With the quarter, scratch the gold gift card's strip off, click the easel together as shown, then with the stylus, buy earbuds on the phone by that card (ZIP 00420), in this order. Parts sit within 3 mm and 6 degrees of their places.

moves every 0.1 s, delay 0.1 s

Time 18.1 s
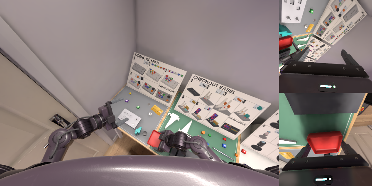C554 R531690289463591521451500413099e596611209 L482633316573533560482425564110e421614201 E500554

R500499499500500500490
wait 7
R499499499
hold
hold
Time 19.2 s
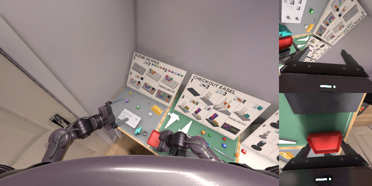C554 R531690289463591521451500413099e596611209 L482633316573533560482425564110e421614201 E500554

hold
R507496496
R514494494500502500500
R519496492500503500500
R521499492500503500500
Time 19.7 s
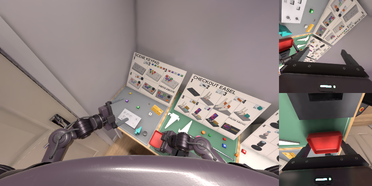C554 R535689287464591521449500414099e598609208 L482633316573533560482425564110e421614201 E500554

R517503494500503500500
R510504496
R505503498
hold
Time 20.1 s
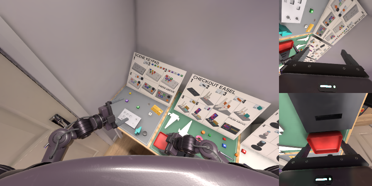C554 R541690285464591523446500416099e601605205 L482633317573533560482425564110e421614201 E500554

hold
hold
R499499499500500500511
hold
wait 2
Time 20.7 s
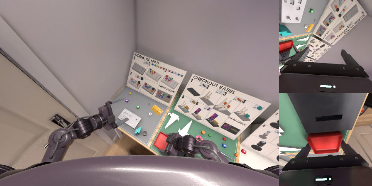C554 R541690285464591522446500416104e601605205 L482633317573533560482425564110e421614201 E500554

hold
hold
R500493499e499499497
R500482499e501497496
R499476505501496498488
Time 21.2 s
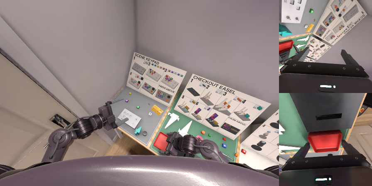C554 R541688285464591522446500416110e601605204 L482634316573533560482425564110e421614201 E500554

R498476515502491495500
R497480526502485493500
R496486535503479490500
R496491540503475488500
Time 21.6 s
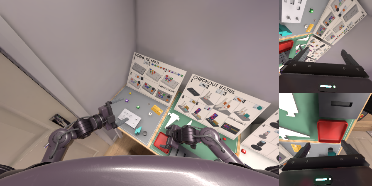C554 R540678294468593520462507408099e602607213 L482633317573533560482425564110e421614201 E500554

R496494541502473488500
R496496540502473488500e493505572
R495498540502473489500e498492574
R497501540501473489500e496484571
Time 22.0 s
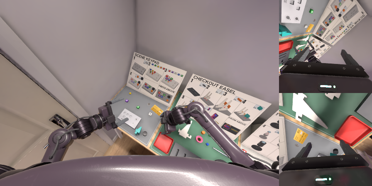C554 R538676312480597513505514401098e599613241 L482633316573533560482425564110e421614201 E500554

R497504540500473490500e490479567
R497507540499473491500e485476563
R497509541498472491500e478475558
R497514541498473491500e469480549
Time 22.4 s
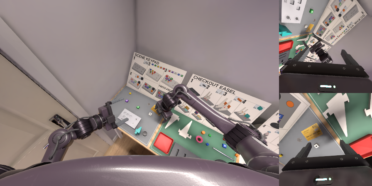C554 R536680330491599505547508412098e595605271 L482633316573533560482425564110e421614200 E500554

R496519540498475492500
R497516529498482495500
R499507512500492498500
hold
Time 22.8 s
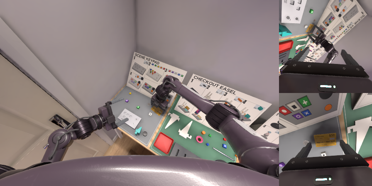C554 R535686344500600499573499432098e581598288 L482633316573533560481425564110e421613199 E500554

R501499498
hold
hold
hold
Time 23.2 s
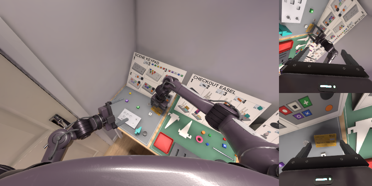C554 R535687344500600500573500432098e580598289 L482633316573533560482425564110e421613200 E500554

hold
hold
hold
hold
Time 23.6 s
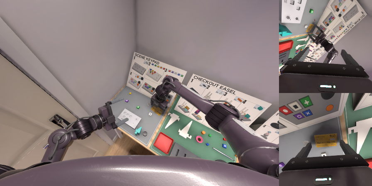C554 R535687344500600500573500432098e580598288 L482633316573533560482425564110e421613200 E500554

hold
R501508498
R502516497
R502516496
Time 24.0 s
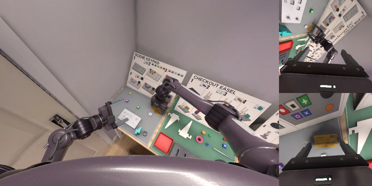C554 R535689344500600500573500432098e580598288 L482633316573533560482425564110e421613200 E500554

R500511498
R500506499
hold
R500504498
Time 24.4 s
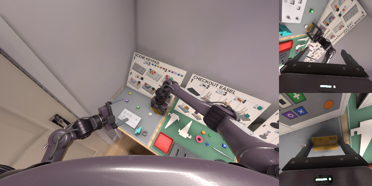C554 R536693344500600500573500432097e579599288 L482633316573533560482425564110e421614201 E500554

hold
hold
R500502498
R500501498500500500497
hold
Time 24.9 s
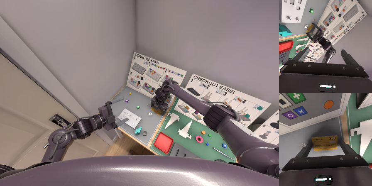C554 R535693344500600500573500432098e579599288 L482633316573533560482425564110e421614201 E500554

hold
hold
hold
hold
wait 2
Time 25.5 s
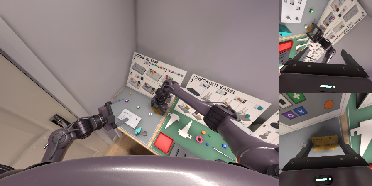C554 R535693344500600500573500432098e579599288 L482633316573533560482425564110e421614200 E500554

R500501498500500500497
hold
R500501499500500500497
hold
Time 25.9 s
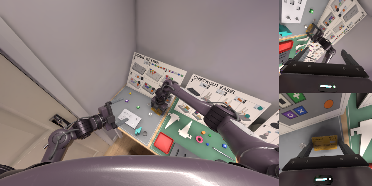C554 R535693344500600500573500432091e579599288 L482633316573533560482425564110e421614200 E500554

R501501498500500500497
hold
R501501499500500500497
hold
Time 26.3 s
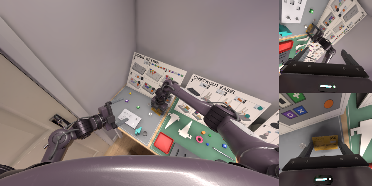C554 R535693344500600500573500432085e579599288 L482633316573533560482425564110e421614200 E500554

R501501499500499500500
R502501497500492500500
R503501495500485500500
R506501495500482500500
R506501495500481500500
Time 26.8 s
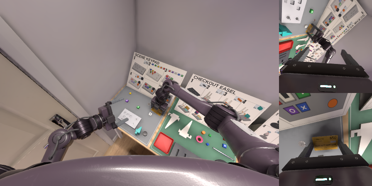C554 R536693343500600500580500440085e580599288 L482633316573533560482425564110e421614200 E500554

R506501494500481500500
R506501495500481500500
R506501495500482500500
R505501494500482500500
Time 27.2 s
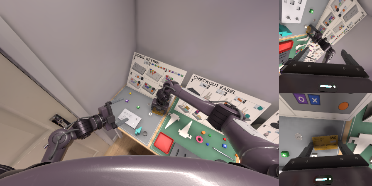C554 R537693341500600500594500465085e583597288 L482633316573533560482425564110e421614200 E500554

R506501495500481499500
R505501495500481500500
R505501493500482500500
R505501492500482499500
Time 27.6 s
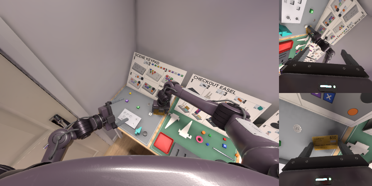C554 R539692340500600500600500493085e585596288 L482633316573533560482425564110e421614200 E500554

R504501491500481500500
R501501488499481500500
R497501483499481499500
R494501478500482500500
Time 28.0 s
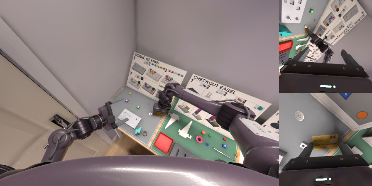C554 R540693336500600500598500520085e588594288 L482633316573533560482425564110e421613200 E500554

R492501476500482500500
R491502477500482500497
R492502478499482500500
R493502476499482500500
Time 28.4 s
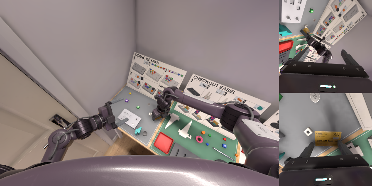C554 R537692328500600501589499546082e591594286 L482633316573533560482425564110e421613200 E500554

R492502476499482500500
R492502475499481500500
R493502476499482500497
R496502484499489500500
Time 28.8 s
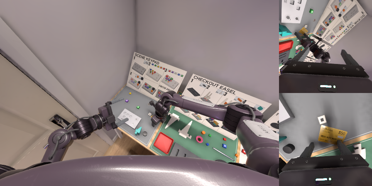C554 R533692319500600501572499569080e593594285 L482633316573533560482425564110e421614200 E500554

R501500500500501500497
hold
R501500503500502500497
R500499501500500500500
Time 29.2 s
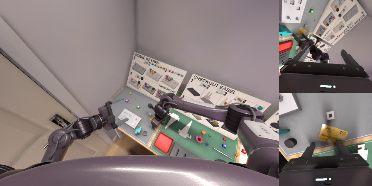C554 R533692316501600500568499573073e594594285 L482633316573533560482425564110e421614200 E500554

R500499501500500500497
hold
R499500500500500500497
hold
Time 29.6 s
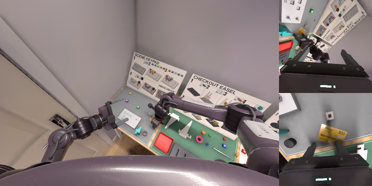C554 R533692317501600500568499573066e593593285 L482633316573533560482425564110e421614200 E500554

R500500499500500500497
hold
R500500499500500501497
hold
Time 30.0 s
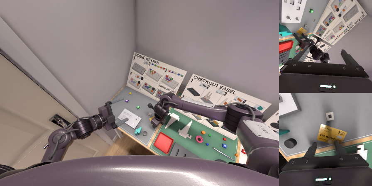C554 R533692317501600500568499573060e593594285 L482633316573533560482425564110e421614200 E500554

R501500499500500500497
hold
R500500500500500500497
hold
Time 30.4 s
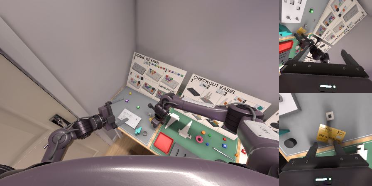C554 R533692317501600500568499573054e593593285 L482633316573533560482425564110e421614200 E500554

R500500499500500500497
hold
R500500499500500500497
hold
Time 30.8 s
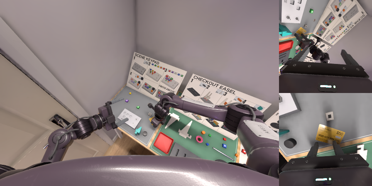C554 R533692317501600500568499573048e593593285 L482633316573533560482425564110e421614200 E500554

R500500499500500500497
hold
R500500499500500500497
hold
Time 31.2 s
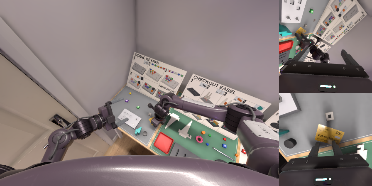C554 R533692317501600501568499573043e593593285 L482633316573533560482425564110e421614200 E500554

R500500499500500501497
hold
R500500499500500500497
hold
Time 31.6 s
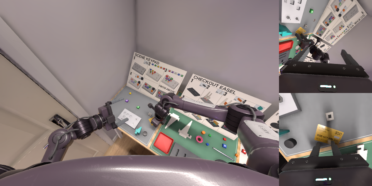C554 R533692317500600501568499573037e594593285 L482633316573533560482425564110e421614200 E500554

R500500499500500500497
hold
R500500499500500500497
hold
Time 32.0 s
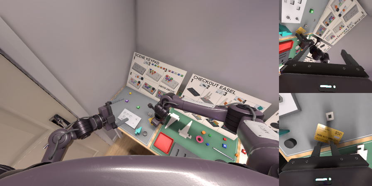C554 R533692317500600501568499573031e593593285 L482633316573533560482425564110e421614200 E500554

R500500499500500500497
hold
R500500499500500500497
hold
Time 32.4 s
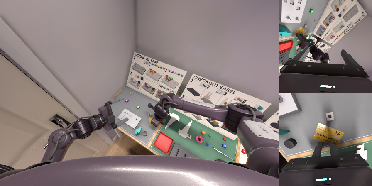C554 R533692317501600501568499573025e593593285 L482633316573533560482425564110e421614200 E500554

R500500499500500500497
hold
R500500499500500500497
hold
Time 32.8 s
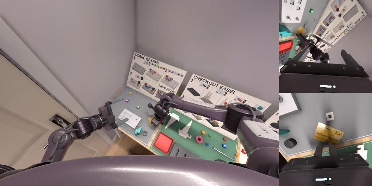C554 R533692317501600501568499573019e593593285 L482633316573533560482425564110e421614200 E500554

R501500499500500500497
hold
R500500499500500500497
hold
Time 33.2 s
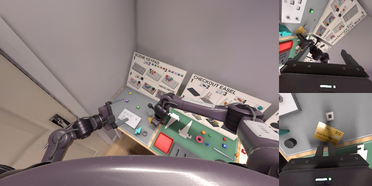C554 R533692317501600501568499573013e593593285 L482633316573533560482425564110e421614200 E500554

R500500500500500500497
hold
R501500500500501500495
R500496501500503500500
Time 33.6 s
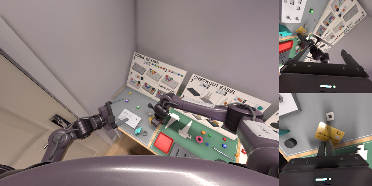C554 R533692317501600501568499573005e593593285 L482633316573533560482425564110e421614200 E500554

R499490502500506500540
R497487506500513501540
R495488511500522501540
R493491513500527500540
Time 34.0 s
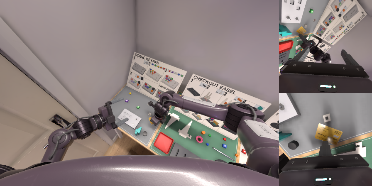C554 R532689318500600500576500565000e593593285 L482633316573533560482425564110e421614200 E500554

R493494514500529500540
R495497510500521500540
R499498504500508500540
R500499500500501500540
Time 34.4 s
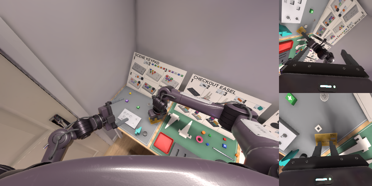C554 R530686324500600500595500532033e590594287 L482633316573533560482425564110e421614200 E500554

R500499499500500500540
R500499499500500500536
hold
hold
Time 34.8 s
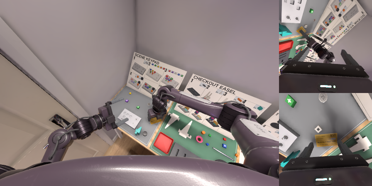C554 R529686324500600500595500531091e589594287 L482633316573533560482425564110e421614200 E500554

hold
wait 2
R501500498
hold
hold
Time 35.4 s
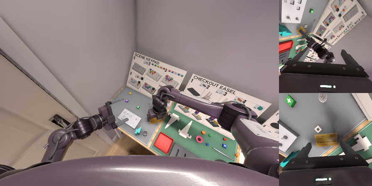C554 R530686324500600500595500531098e589594287 L482633316573533560482425564110e421614200 E500554

R501507500501500500500
R503515501
R502516501
R501511500
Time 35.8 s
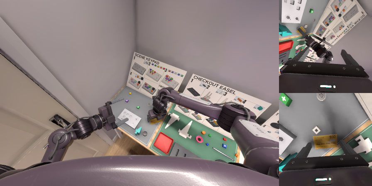C554 R530690325500600500595500531098e589595286 L482633316573533560482425564110e421614200 E500554

R500505499
hold
hold
R501501499500499500497
hold
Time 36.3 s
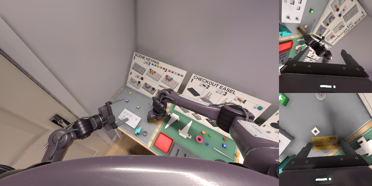C554 R530693325500600500595500531098e588596286 L482633316573533560482425564110e421614200 E500554

hold
hold
R500501499500500500497
hold
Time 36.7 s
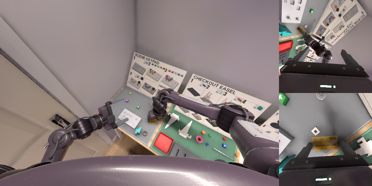C554 R530693325500600500595500532095e588596286 L482633316573533560482425564110e421614200 E500554

R500501499501500500497
hold
R501501498500500500497
hold
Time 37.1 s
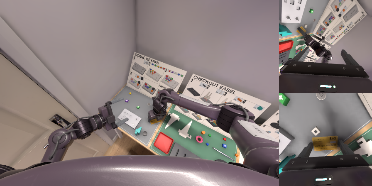C554 R530693325500600501595500532088e588596286 L482633316573533560482425564110e421614200 E500554

R500501499500500500497
hold
R501501498500499500500
R501501493500494500500
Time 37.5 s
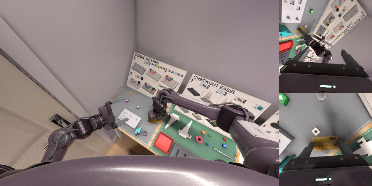C554 R530693325500600501595500532085e588596286 L482633316573533560482425564110e421614200 E500554

R501501489500488500500
R502501487500485500500
R502501487500484500500
R501501487500484500500
